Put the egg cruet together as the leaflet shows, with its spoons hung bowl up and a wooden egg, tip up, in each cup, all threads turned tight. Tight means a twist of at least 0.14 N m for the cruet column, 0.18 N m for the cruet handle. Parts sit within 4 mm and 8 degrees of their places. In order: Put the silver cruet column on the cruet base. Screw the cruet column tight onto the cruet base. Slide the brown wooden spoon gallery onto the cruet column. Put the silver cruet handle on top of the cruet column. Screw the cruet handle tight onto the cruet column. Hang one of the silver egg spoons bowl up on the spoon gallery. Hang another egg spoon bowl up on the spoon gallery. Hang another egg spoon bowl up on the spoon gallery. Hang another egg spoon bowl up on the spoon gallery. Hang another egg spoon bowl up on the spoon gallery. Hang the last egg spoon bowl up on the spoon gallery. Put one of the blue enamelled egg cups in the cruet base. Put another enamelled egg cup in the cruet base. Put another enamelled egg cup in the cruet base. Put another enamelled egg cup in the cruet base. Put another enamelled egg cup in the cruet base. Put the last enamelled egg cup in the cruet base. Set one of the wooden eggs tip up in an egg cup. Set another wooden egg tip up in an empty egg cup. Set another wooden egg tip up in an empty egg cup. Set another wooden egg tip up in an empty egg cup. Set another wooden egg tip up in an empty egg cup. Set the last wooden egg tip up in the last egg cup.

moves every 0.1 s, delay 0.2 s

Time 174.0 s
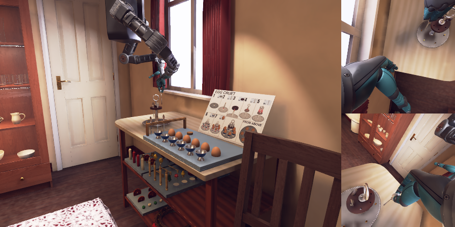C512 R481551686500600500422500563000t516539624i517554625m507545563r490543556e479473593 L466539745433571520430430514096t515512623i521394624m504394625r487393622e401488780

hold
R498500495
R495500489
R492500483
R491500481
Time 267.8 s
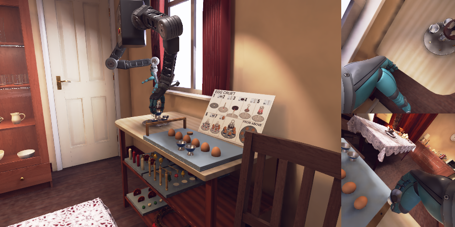C512 R480570586500600499435500424041t515518624i524574625m506575625r490541559e499461548 L451550740431571491430430484096t515512623i521394624m504394625r487393622e378499746

R471506550500508500500
R472506551500508500500
R472506551500508500500
R471506550501508500500
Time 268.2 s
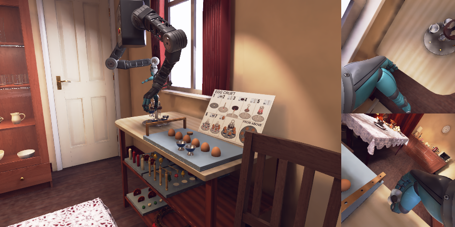C512 R468572608500600500427500432041t515518624i524574625m506575625r490541559e504476560 L451550740430571491430430484096t515512623i521394624m504394625r487393622e378499746

R472506551501509500500
R472505550500509501500
R472505551500508501500
R473506551501508500500
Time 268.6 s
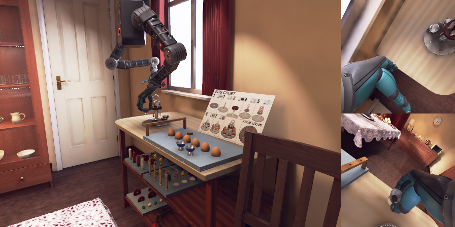C512 R456575632501600500418500442041t515518624i524574625m506575625r490541559e504491575 L451550740431571491430430484096t515512623i521394624m504394625r487393622e378499746

R477506553501508500500
R482506554501508500500
R490506556500508500500
R498506556500508500500
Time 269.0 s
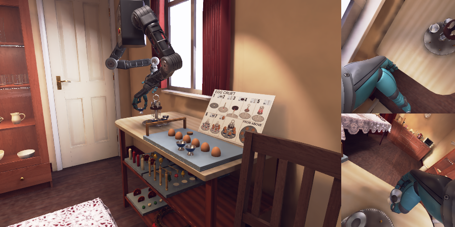C512 R446577651500600500413500451041t515518624i524574625m506575625r490541559e499502592 L451550740430571491430430484096t515512623i521394624m504394625r487393622e378499746

R510506556501508500500
R520506553501508500500
R532506544500508500500
R541506533500508500500
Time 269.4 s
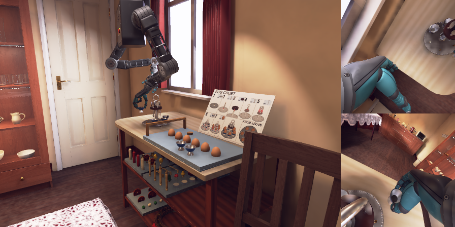C512 R445580677500600500407500463041t515518624i524574625m506575625r490541559e495508610 L451550740430571491430430484096t515512623i521394624m504394625r487393622e378499746

R549507514501508499500
R551509498501508499500
R543515489500507500500
R531521489500506500500
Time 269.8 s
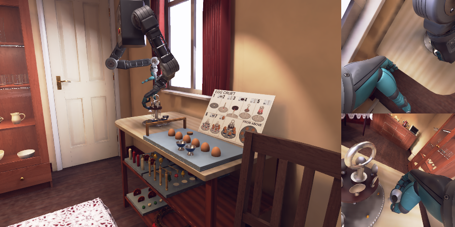C512 R461582691500600500403500474041t515518624i524574625m506575625r490541559e497506619 L451550740431571491430430484096t515512623i521394624m504394625r487393622e378499746

R517521493500504500500
R507517496
R502509499
hold
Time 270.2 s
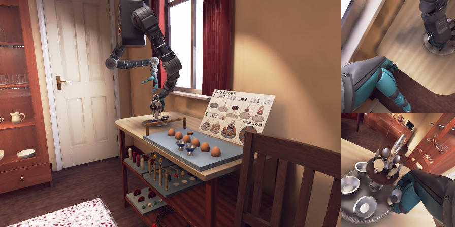C512 R475590686500600500402500482041t515518624i524574625m506575625r490541559e500505615 L451550740431571491430430485096t515512623i521394624m504394625r487393622e378499746

R500500500
hold
hold
R498502499
R497504498
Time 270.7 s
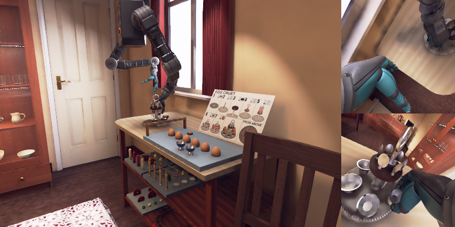C512 R475592686500600500402500483041t515518624i524574625m506575625r490541559e500505615 L451550740431571491430430484096t515512623i521394624m504394625r487393622e378499746

R497507498
R499508499
R499508500
R499507500
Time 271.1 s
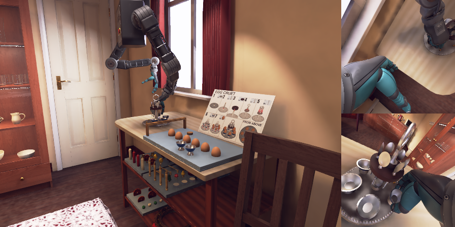C512 R474595685500600500402500483041t515518624i524574625m506575625r490541559e499506615 L451550740431571491430430484096t515512623i521394624m504394625r487393622e378499746

R500504500
hold
hold
R500500500500502500500t500503500i500499500m500498500
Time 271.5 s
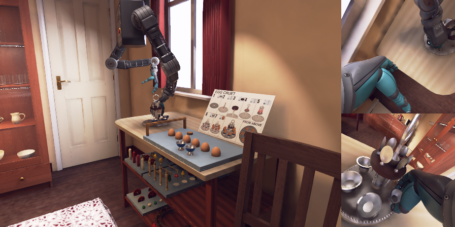C512 R474597686500600500402500483041t515518624i524574625m506575625r490541559e498506617 L451550740431571491430430484096t515512623i521394624m504394625r487393622e378499746

R500500500500503500500t500499500i500499500m500499500
Rt500498500i500502500m500502500
Rt500496500i500505500m500504500
Rt500494500i500508500m500508500r500500502
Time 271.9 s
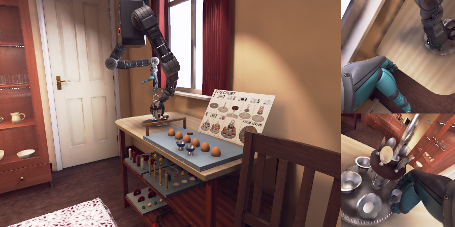C512 R474597686500600500401500485043t515517624i524574625m506575626r490541559e498506616 L451550740431571491430430485096t515512623i521394624m504394625r487393622e378499746

Rt500495500i500506500m500506500r500499504
Rm500503500r500499505
R500499500t500498500i500502500m500502500r500499504
R500494500r500500503
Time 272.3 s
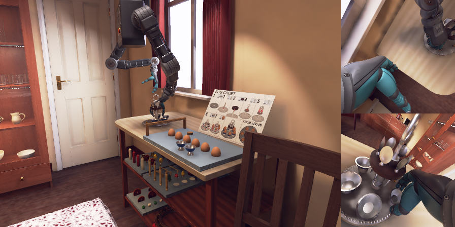C512 R474597686500600500401500485055t515512624i524581625m506582626r490541561e498506616 L451550740431571491430430484096t515512623i521394624m504394625r487393622e378499746

R499487500
R496477502500499500500
R490470505500498500500
R477474510500496500500
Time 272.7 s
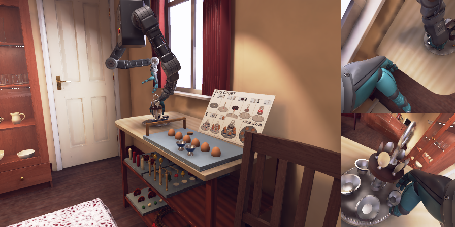C512 R474593686500600500401500485058t515510624i524583625m506584626r490540566e499506615 L451550740431571491430430484096t515512623i521394624m504394625r487393622e378499746

R465483512500495500500
R454491507500494500500
R451495496500494500500
R456497478500494500500
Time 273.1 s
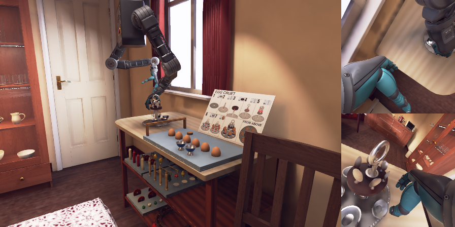C512 R463584690500600500402500479058t515510624i524583625m506584626r490540566e499506616 L451550740431571491430430484096t515512623i521394624m504394625r487393622e378499745

R464497463500494500500
R475497451500493500500
R485497447500493501500
R496497445500494501500
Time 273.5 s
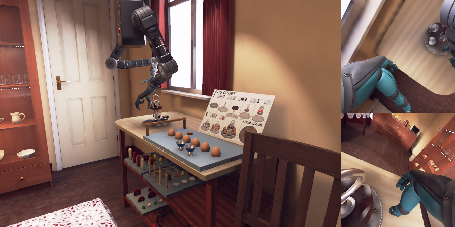C512 R447583682501600500404501472058t515510624i524583625m506584626r490540566e494508612 L451550740431571491430430484096t515512623i521394624m504394625r487393622e378499746

R505497444500494500500
R513497445499493500500
R520497448499493500500
R525497450500494500500
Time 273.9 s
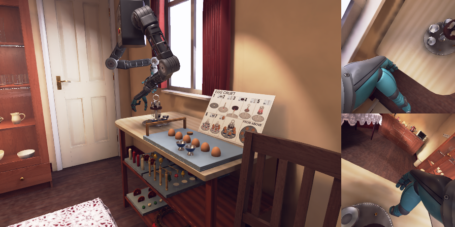C512 R444581657500600501408501462059t515510624i524583625m506584626r490540566e496504595 L451550740431571491430430485096t515512623i521394624m504394625r487393622e378499746

R526497450500494500500
R526497450499493500500
R526497450499493500500
R527497450500494500500
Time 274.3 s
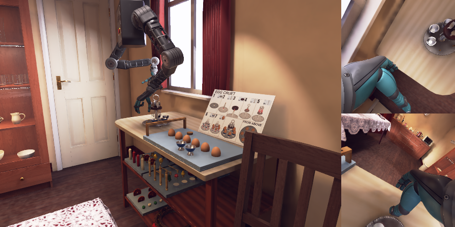C512 R454580635500600501412501453059t515510624i524583625m506584626r490540566e501494577 L451550740431571491430430485096t515512623i521394624m504394625r487393622e378499745

R527497450500494500500
R527498451500493500500
R527498451499493500500e500468473
R527497450499494500500e498467475
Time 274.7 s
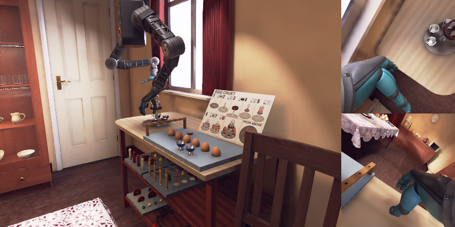C512 R463579617500600501416501446059t515510624i524583625m506584626r490540566e502481562 L451550740431571491430430485096t515512623i521394624m504394625r487393622e378499745

R527497450500494500500
R526498450500494500500
R526499450499493500500
R527500451499493500500
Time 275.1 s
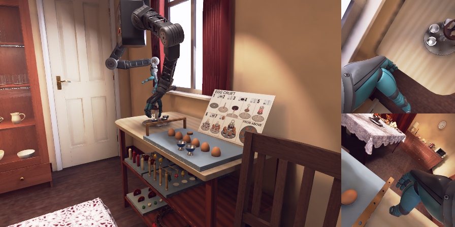C512 R475577593500600501422501438059t515510624i524583625m506584626r490540566e500468551 L451550740431571491430430485096t515512623i521394624m504394625r487393622e378499746

R526502451500493500500
R527502450500494500500
R527502450500494500500
R527502450500494500500
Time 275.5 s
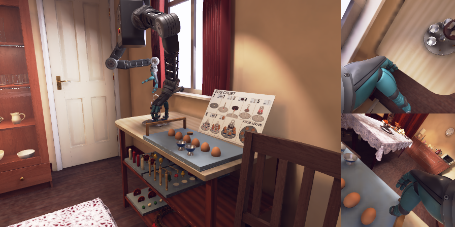C512 R484577575500600500428500431059t515510624i524583625m506584626r490540566e495457544 L451550740431571491430430485096t515512623i521394624m504394625r487393622e378499746

R526503450500493500500
R527503450500493499500
R527503451500494499500
R526502450499494500500
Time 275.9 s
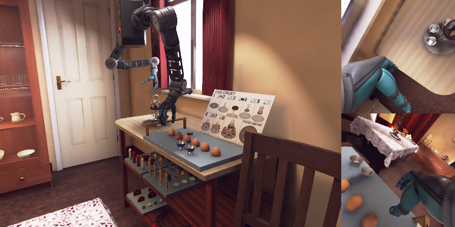C512 R496579551500600501435500424059t515510624i524583625m506584626r490540566e492451541 L451550740431571491430430485096t515512623i521394624m504394625r487393622e378499746

R526502451499493500500
R527502451500493500500
R527503451500494500500
R526503451500494500500
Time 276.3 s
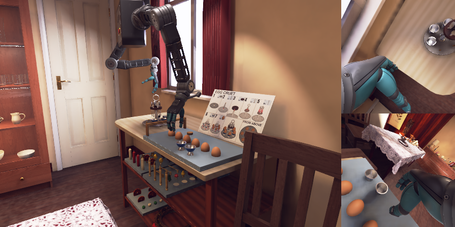C512 R507580530500600500443500418059t515510624i524583625m506584626r490540566e490449540 L451550740431571491430430484096t515512623i521394624m504394625r487393622e378499746

R525505454500494499500
R520512462500494499500e511516509
R514519473499495500500
R509520486499497500500
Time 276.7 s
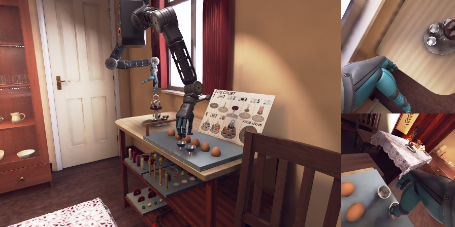C512 R516581512500600501449501414059t515510624i524583625m506584626r490540566e492451541 L451550740431571491430430484096t515512623i521394624m504394625r487393622e378499746

R503516494
R501509498
hold
hold
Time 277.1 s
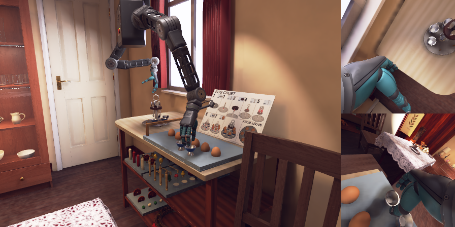C512 R520589504500600500453500412059t515510624i524583625m506584626r490540566e496460546 L451550740431571491430430484096t515512623i521394624m504394625r487393622e378499746

hold
R500505500
R500510500t500507500i500494500m500494500
R500513501t500503500i500499500m500499500
R500511501t500507500i500497500m500497499r500500499
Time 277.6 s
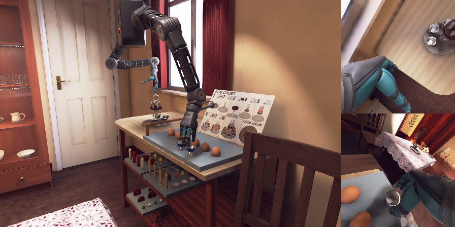C512 R520590504500600500453500412059t515510624i524583625m506584626r490540566e497461547 L451550740431571491430430485096t515512623i521394624m504394625r487393622e378499746

R500507500i500495500m500494500r500500501
Ri500495500m500495500r500500501
Rt500503500i500495500m500495500
Rt500501500i500499500m500499500
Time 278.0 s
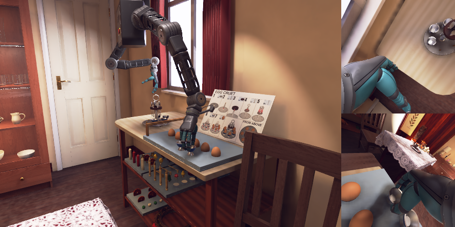C512 R520594504500600500453500412049t515516624i524580625m506580625r490540565e497466549 L451550740431571491430430484096t515512623i521394624m504394625r487393622e378499746

Rt500505499i500498499m500498499r500500498
Rr500500497
Rt500506499i499497499m500497499r500500497
Ri499496500r500500497
R500499500t501505500r500500497
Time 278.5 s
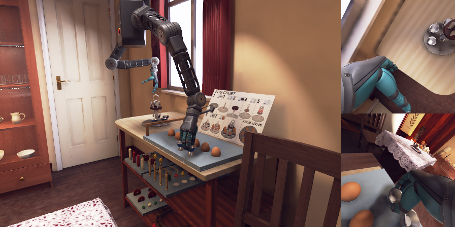C512 R520594504500600500453500412043t515518624i524577625m506575625r490540564e498466549 L451550740431571491430430484096t515512623i521394624m504394625r487393622e378499746

R500494500r500500497
R500486501i500497500m500498500r500501498
R498473504
R494465510
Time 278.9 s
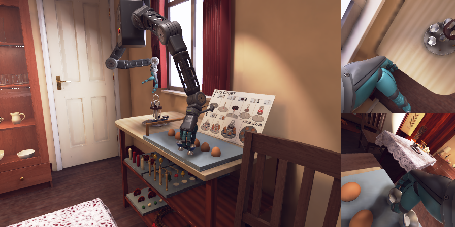C512 R520594504500600500453500412042t515518624i523576625m506575625r490541561e497465549 L451550740431571491430430484096t515512623i521394624m504394625r487393622e378499746

R487468522
R481478536501501500500
R476487546
R473491550500501500500
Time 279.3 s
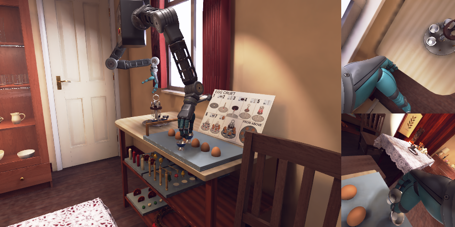C512 R517580510500600500453500412042t515518624i524576625m506575625r490541560e493452541 L451550739431571491430430485096t515512623i521394624m504394625r487393622e378499746

R472493551500501500500
R472494551
R472494550500501500500
R472494551
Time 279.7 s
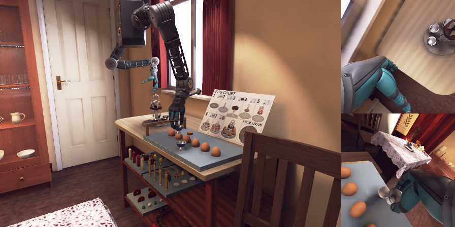C512 R506576532500600500452500412042t515518624i524576625m506575625r490541560e489446539 L451550740431571491430430484096t515512623i521394624m504394625r487393622e378499746

R473494551501501500500
R473494551
R472494550500501501500
R472494551500501501500e513516509
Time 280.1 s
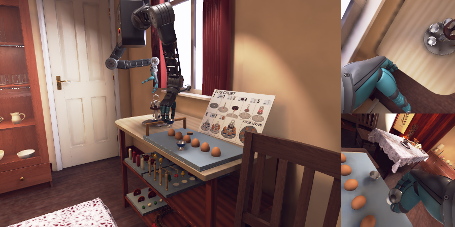C512 R497574550501600500451500413042t515518624i524576625m506575625r490541560e489447539 L451550740431571491430430484096t515512623i521394624m504394625r487393622e378499746

R473494551
R474495551500501500500
R471497551
R472499551501501500500
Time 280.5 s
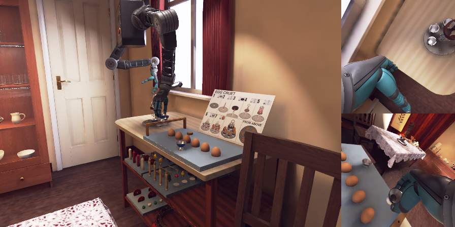C512 R484571574500600500450500413042t515518624i524576625m506575625r490541560e493453542 L451550740431571491430430484096t515512623i521394624m504394625r487393622e378499746

R473502551
R473504551500501500500
R472506551
R472507550500501500500e508541539
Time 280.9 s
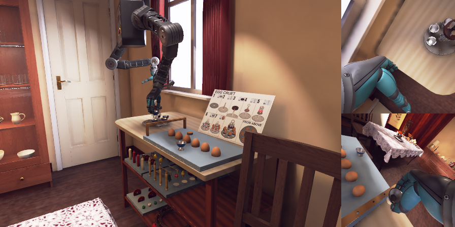C512 R473571596500600500449500414042t515518624i524576625m506575625r490541560e499467550 L451550740431571491430430485096t515512623i521394624m504394625r487393622e378499746

R473508550e505540542
R473508551500501500500e500539544
R472508551501502501500
R472508551
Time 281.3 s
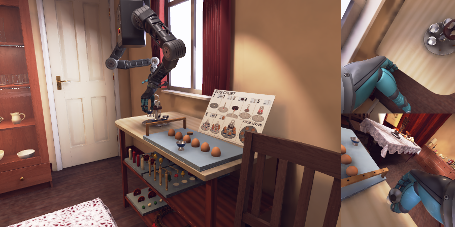C512 R464574615501600500448500415042t515518624i524576625m506575625r490541560e503484566 L451550740431571491430430484096t515512623i521394624m504394625r487393622e378499746

R473508550500501500500
R474508551
R475508552
R478507552501501500500
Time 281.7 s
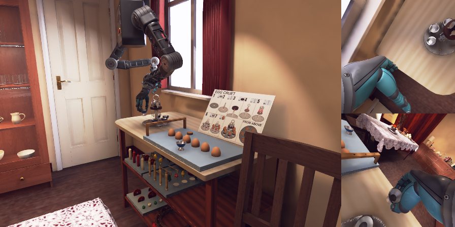C512 R451577639500600500446500416042t515518624i524576625m506575625r490541560e500499586 L451550740430571491430430484096t515512623i521394624m504394625r487393622e378499746

R485507553
R495508553500501500500t499505499r500500499
R512509550500501500500
R527511544
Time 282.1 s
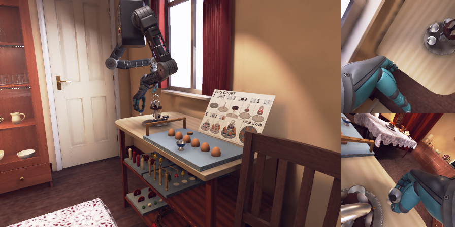C512 R444581661500600500445500416042t515518624i524576625m506575625r490541560e493508606 L451550740430571491430430484096t515512623i521394624m504394625r487393622e378499746

R532516532501501500500
R526522521
R515522511
R506517504
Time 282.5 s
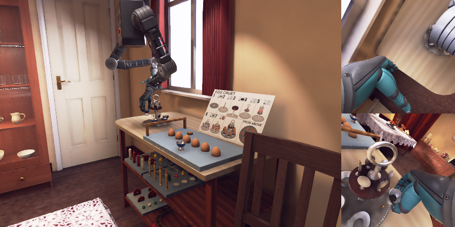C512 R454586677500600500444500417042t514518624i524576625m506575625r490541559e492508622 L451550740431571491430430484096t515512623i521394624m504394625r487393622e378499746

R501509501
Rt502505500
hold
R500500500
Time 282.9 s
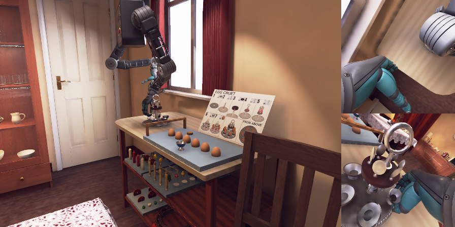C512 R457592679500600500444500417042t514518624i524576625m506575625r490541559e492508626 L451550740431571491430430484096t515512623i521394624m504394625r487393622e378499746

hold
R499502499
R498504499
R498506499
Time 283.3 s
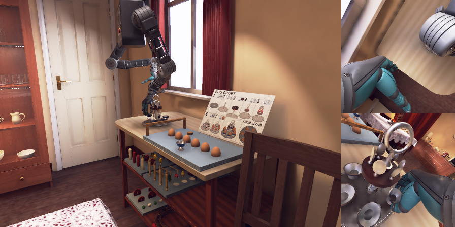C512 R457593679500600501444501417042t515518625i524576625m506575625r490541559e492508626 L451550740431571491430430484096t515512623i521394624m504394625r487393622e378499746

R499507500
R500507500
R500506500
hold
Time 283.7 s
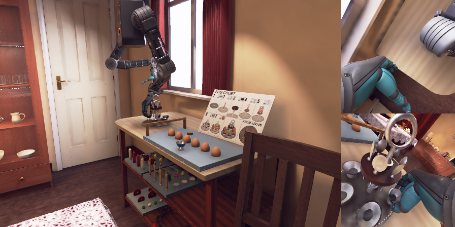C512 R456595679500600500444501417042t516518625i524576625m506575625r490541559e491508626 L451550740431571491430430484096t515512623i521394624m504394625r487393622e378499746

hold
Rt499505499
hold
Rt500504500i500498500m500499500
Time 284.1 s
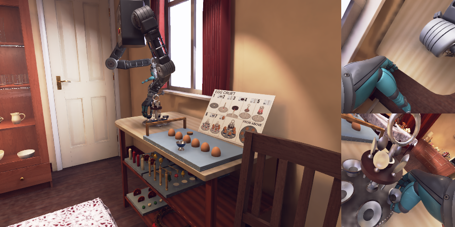C512 R456596679500600501444501417042t516518625i524576625m506575625r490541559e490509627 L451550740431571491430430484096t515512623i521394624m504394625r487393622e378499746

R500500500499502500500t501501500i500499500
R500500500499503500500t501499500i500501500m500501500
R500500500500502500500t501497500i500503500m500503500
Rt500495500i500505500m500505500
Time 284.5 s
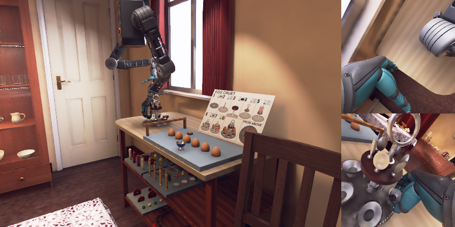C512 R456596679500600500443500418043t515517625i524576626m506575625r490541559e490509627 L451550740431571491430430484096t515512623i521394624m504394625r487393622e378499746

Rt500494500i500505500m500506500r500499503
Rt500496500r500499505
Rr500499505
R500499500t500498500i500502500m500502500r500500504
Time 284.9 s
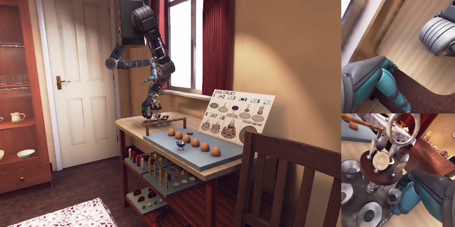C512 R456596679500600500442500419053t515513625i524581626m506580625r490541560e490509626 L451550740431571491430430484096t515512623i521394624m504394625r487393622e378499746

R500494500
R499486499
R497473495500502500500
R492462491500505500500
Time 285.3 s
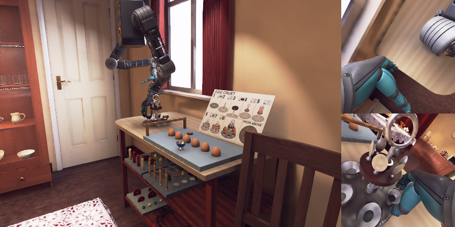C512 R456595679500600500442500419059t515510625i524584626m506583625r490540565e490509626 L451550740431571491430430484096t515512623i521394624m504394625r487393622e378499746

R486458481500507500500
R481459471500508500500
R484462462499508500500e503498455
R493467456499508500500
